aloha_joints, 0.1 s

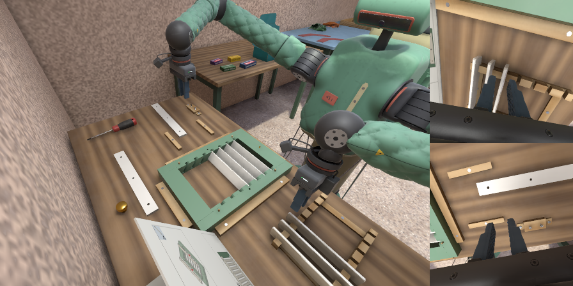R joints 132 57 -123 111 -69 85 -140, 701 -341 157, 0 1 -100, 11 -99 -1, 22. L joints 112 54 -103 125 90 -87 -14, 654 217 92, 21 8 -97, -97 -9 -22, 21. Torso joints 465. Camera 990 320 532, -42 -62 -67, -84 54 3
[1.962, 0.936, -1.798, 2.190, 1.575, -1.517, -0.242, 0.19, 2.302, 0.995, -2.150, 1.930, -1.198, 1.488, -2.441, 0.20, 0.465]

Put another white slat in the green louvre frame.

[1.977, 1.021, -1.806, 2.155, 1.656, -1.579, -0.365, 0.23, 2.302, 0.994, -2.150, 1.930, -1.199, 1.488, -2.441, 0.20, 0.465]
